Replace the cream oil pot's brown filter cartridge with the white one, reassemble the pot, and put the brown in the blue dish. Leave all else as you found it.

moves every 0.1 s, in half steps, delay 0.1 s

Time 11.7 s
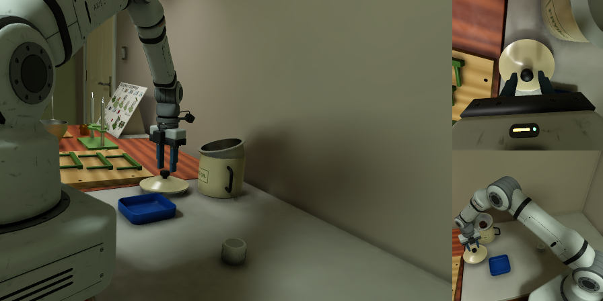C513 R460574502504600501580497441044e447456431

R552406511503500487500
R572420516501500489500
R587438519499500490500
R599460522501500489500
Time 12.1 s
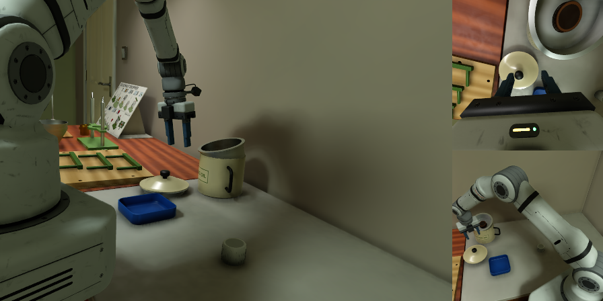C513 R470554505515599503580490441062e448447425

R605476524501500489500
R607488524501500489500
R594498521502500491500
R566508514502500493500
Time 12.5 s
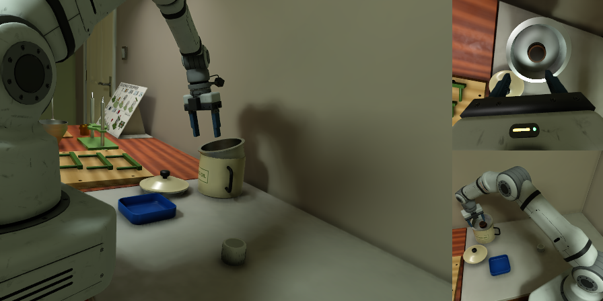C513 R491548509522598503579485441074e456451426

R537512507
R513508503
R504504501
hold
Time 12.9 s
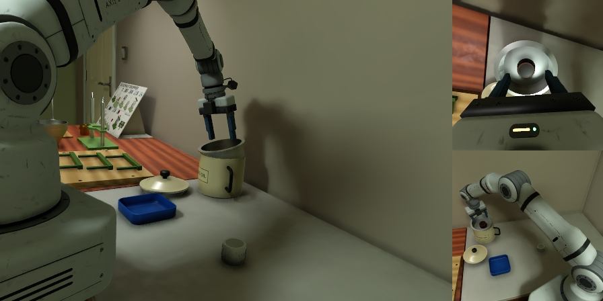C513 R500550511524597504578483440074e460456428

hold
R496512499499500498500
R496528499
R500544500499500498500
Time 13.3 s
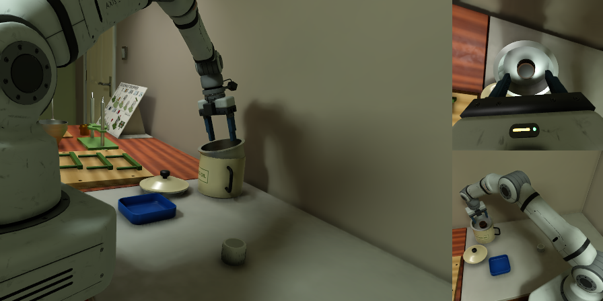C513 R500552511525597504578482440074e460456428

R509548502
R513548501
R511542501500500500465
R508532500
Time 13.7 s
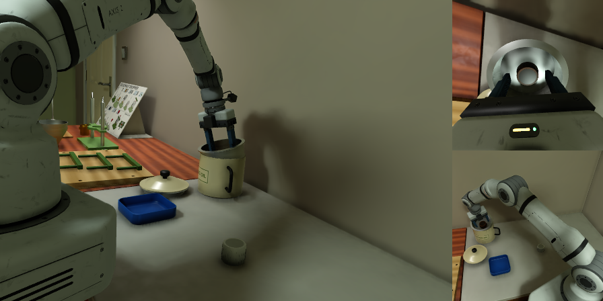C513 R502561512526597504578482440074e461461430

R504520501
hold
R500502500
hold
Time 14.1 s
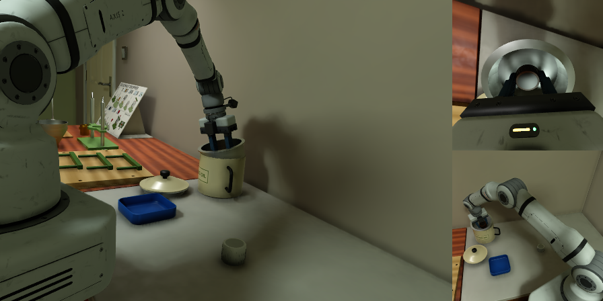C513 R502565512526597504578482440047e462464431

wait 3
R502502499500500500490
R502500499501500502500
R502500499499502504500
R499498498
R499498498499500504500
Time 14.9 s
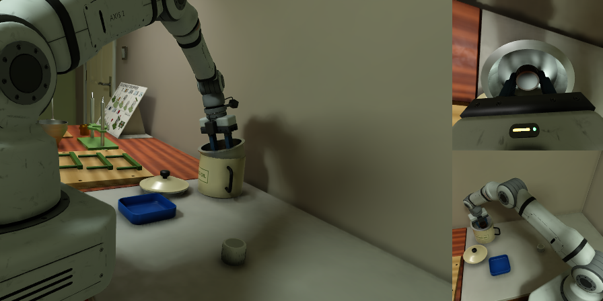C513 R503565512524597504578483440046e462465431

R498498499499500504500
R500496500499500504500
R500496500499500504500
R498496501499500504500
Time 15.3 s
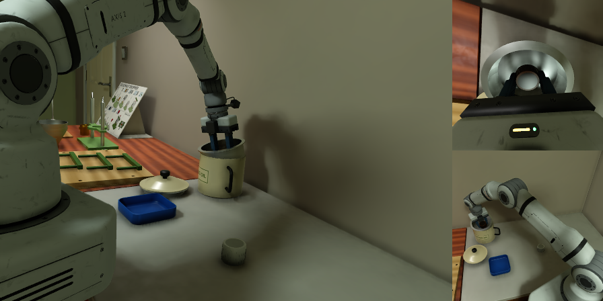C513 R503565512522598503579484440046e463465431

R498496499499500504500
R498496499499500504500
R498496501501500504500
R498496501501500504500
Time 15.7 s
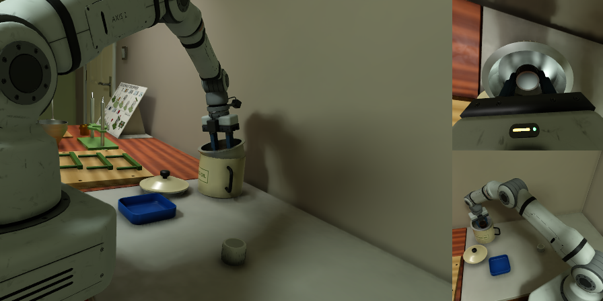C513 R502564512519598502579487440046e464465431

R498496501499500504500
R498496501499500504500
R498496501499500504500
R498496499501500504500
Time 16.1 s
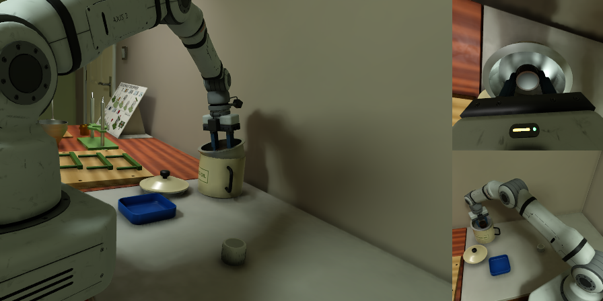C513 R502564512516599502579488441046e464466431

R498498499502500506500
R498498499500500506500
hold
R498498499499500504500
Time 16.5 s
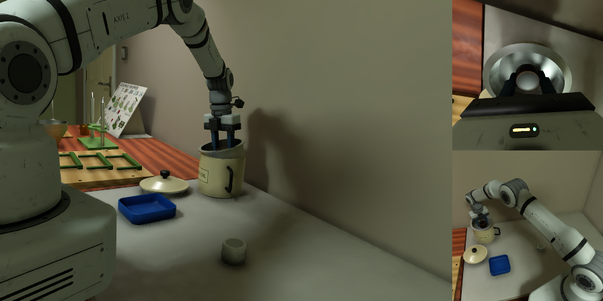C513 R502563512513599502580491440046e465466431

R500496500499500504500
R500498500499500504500
R500502500499500504500
R500500500
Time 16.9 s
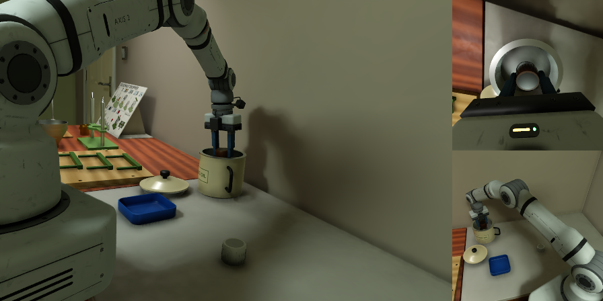C513 R502563512510600501580493441046e466467431

R499500498501500504500
R500502500499500504500
R500502500499500504500
R500502500499500504500
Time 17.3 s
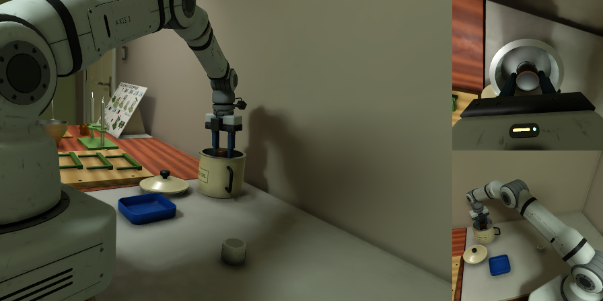C513 R502564512507600501580495441046e467468431

R499502498
R499504498499500504500
R500504500499500504500
R500506500499500504500
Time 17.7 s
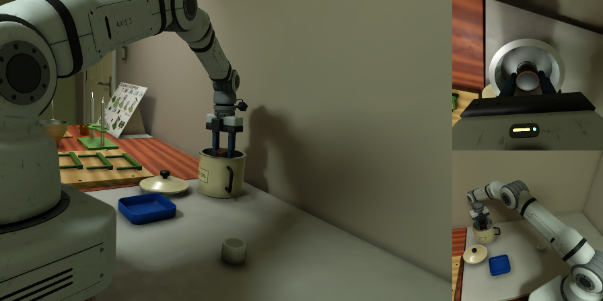C513 R502564512504600501580497441046e468469431

R500508500499500504500
R499508498
R500508500501500504500
R500510500
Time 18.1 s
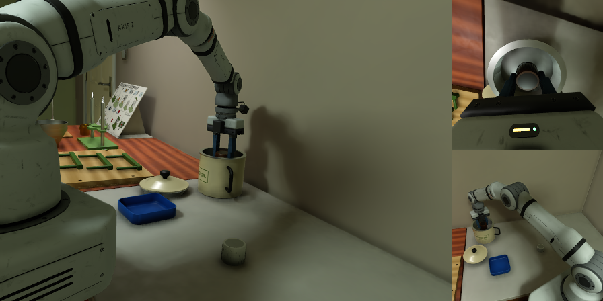C513 R502566512502600500581499441046e469471432

R500512500499500502500
R498512501
R498512501
R500510500
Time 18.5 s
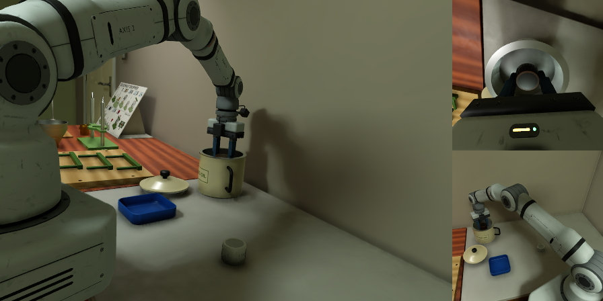C513 R502568512500600499580500441046e470474432

R500514500
R500500500
hold
hold
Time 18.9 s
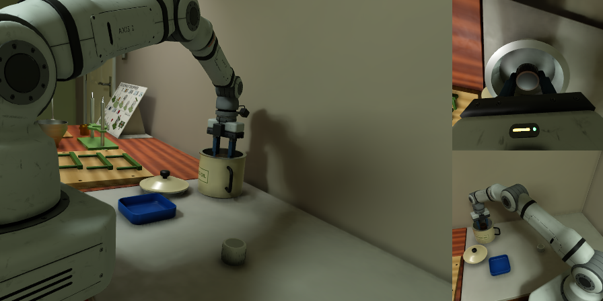C513 R502569512500600500580500441046e470474432

hold
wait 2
R499492498
R499484498
R500476500502500501500
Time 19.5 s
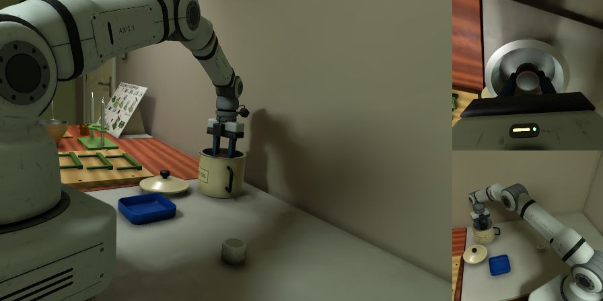C513 R502568512500600499581500441046e469474432

R500478500
R500488500
hold
hold
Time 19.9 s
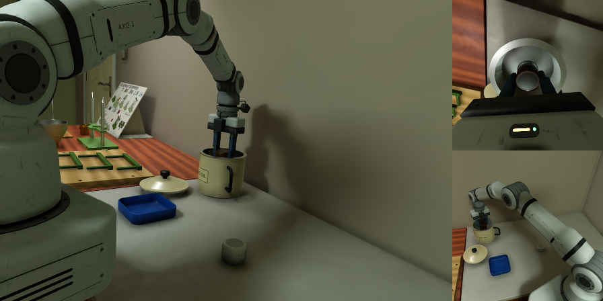C513 R502565512499600501581501441046e469471431

hold
R499478496
R494454493
R482426478
R467420459
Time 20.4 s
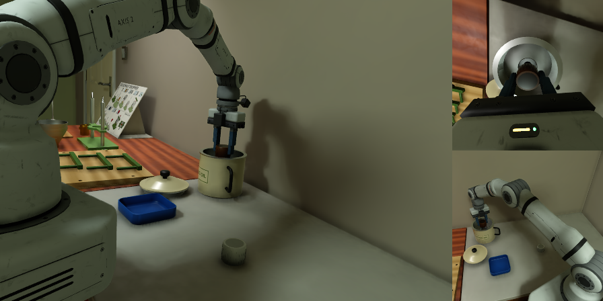C513 R501559511499600501580501441046e469468430

R450438436
R436468420
R429498411498500501500
R427516411
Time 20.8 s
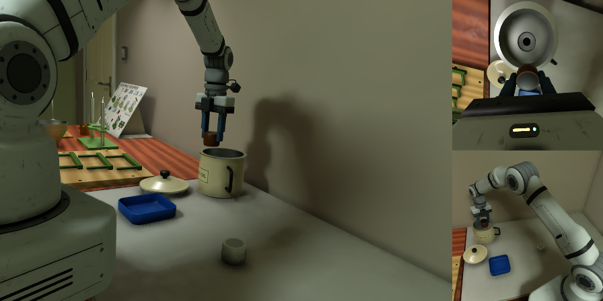C513 R491549498500600501581501441046e463448421

R430534413
R433542416
R433550418
R434554422
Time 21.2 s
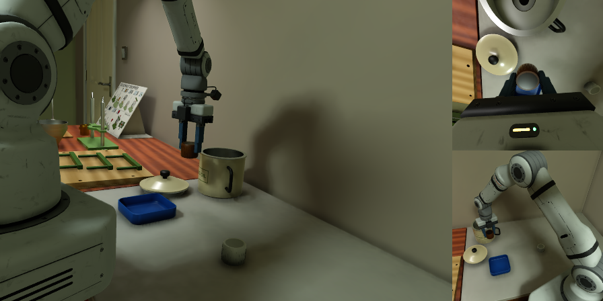C513 R477556480500600501580501441046e456436414

R436558421
R439558423
R439556425
R443556430
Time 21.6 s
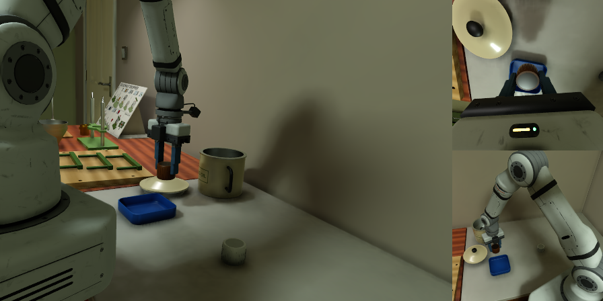C513 R464568464500600500580500441046e451433412

R460552450
R481544474
R494526493
hold
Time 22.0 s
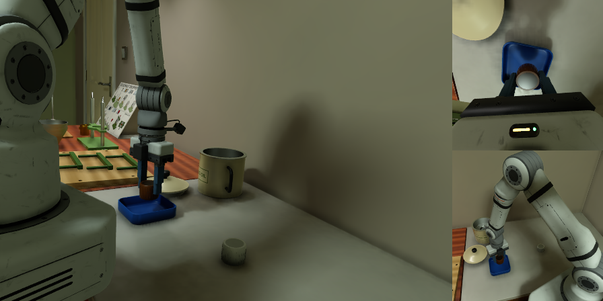C513 R457578455500600500580500441046e448435415

hold
hold
hold
hold
R494512502
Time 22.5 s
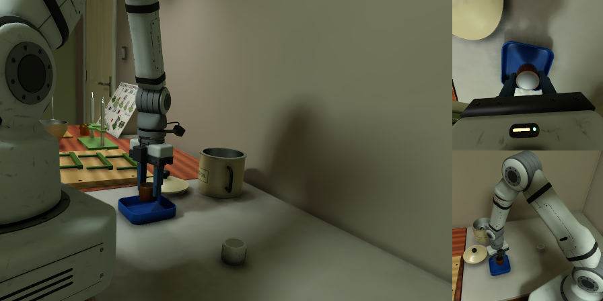C513 R457578456499600500580500441046e448436415

R491526504
R491540504
R496542501
R499532498
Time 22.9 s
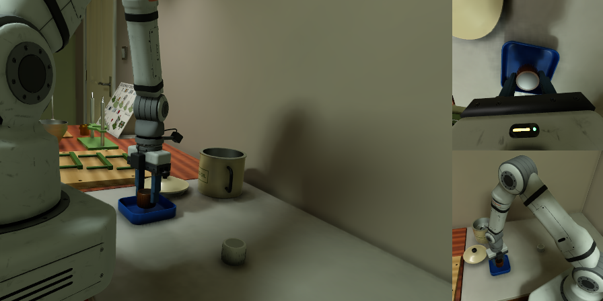C513 R455584456500600500580500441046e448439419

R499520498
R500510500
hold
hold
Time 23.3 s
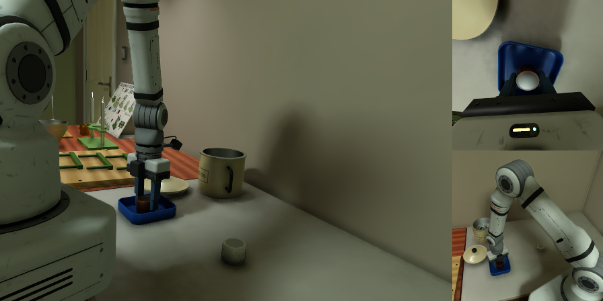C513 R455588456500600500580500441046e449443421

R500500500
hold
hold
hold
R500500500500500500514
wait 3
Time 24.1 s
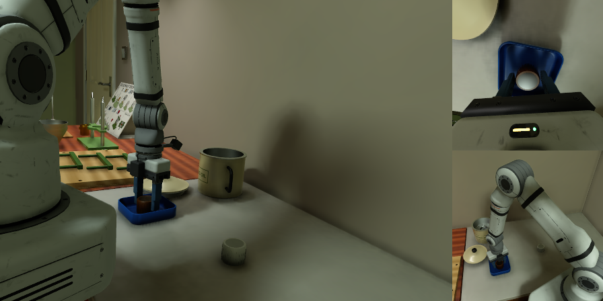C513 R455588456500600500580500441058e449443422

R500492500
R500472500
R505446495
R516422483
